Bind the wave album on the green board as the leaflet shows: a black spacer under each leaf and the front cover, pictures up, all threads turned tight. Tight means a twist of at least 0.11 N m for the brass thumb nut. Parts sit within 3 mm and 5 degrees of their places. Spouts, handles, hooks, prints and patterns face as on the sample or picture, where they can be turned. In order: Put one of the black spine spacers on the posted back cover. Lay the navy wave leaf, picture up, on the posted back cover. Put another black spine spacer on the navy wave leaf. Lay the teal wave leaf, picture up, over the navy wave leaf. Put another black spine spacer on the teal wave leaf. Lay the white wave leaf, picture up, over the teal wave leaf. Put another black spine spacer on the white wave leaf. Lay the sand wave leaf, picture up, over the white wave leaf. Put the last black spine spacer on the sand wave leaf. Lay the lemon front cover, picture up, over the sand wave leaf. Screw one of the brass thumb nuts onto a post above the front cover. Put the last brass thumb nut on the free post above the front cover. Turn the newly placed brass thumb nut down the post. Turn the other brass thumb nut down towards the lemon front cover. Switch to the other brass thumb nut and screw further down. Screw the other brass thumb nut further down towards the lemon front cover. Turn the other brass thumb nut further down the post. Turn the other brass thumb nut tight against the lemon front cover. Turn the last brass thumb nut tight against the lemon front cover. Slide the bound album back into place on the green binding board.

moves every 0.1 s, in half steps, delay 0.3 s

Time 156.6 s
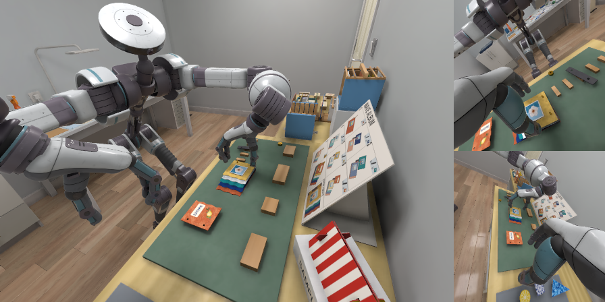C532 R444570323500600500584500554077t521509653i530607655m506607654e327551345 L505606408500600500591500458082t521494653i530391655m506392654e533558499

L507490532499434501500t500499500i500501500m500501500e529498599
L507490532499432501500t500501500m500499500e526496605
L506494534499430501500e522496606
L506494534499430501500e516492603
L506496534499430501500e512488605
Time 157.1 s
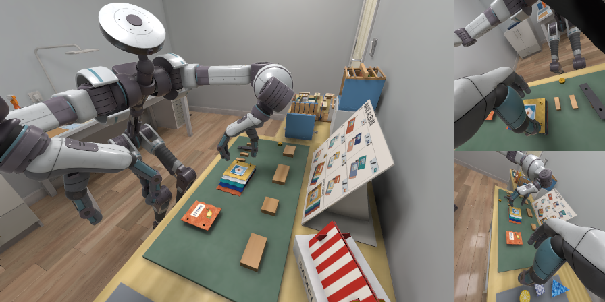C532 R444570324500600500584500554077t521509653i530607655m506607654e327551345 L506604414501600501600499505077t521491654i530393654m506394654e539557516

L506496534499432501500e508486603
L506500534499432501500e503482602
L506498531497430500500e498472593
L506500531497430500500
L506498534497432500500
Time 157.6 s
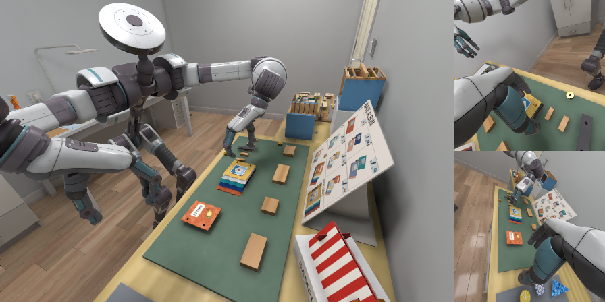C532 R444570324500600500584500554077t521509653i530607655m506607654e327552345 L508603423500600501579499561077t521490654i530394655m506393654e543554542

L506500534499432501500
L507500532500430500500e489468562
L506500531499430499500e489468554
L506500531499432499500e490476544
L504502533499432499500e492486528
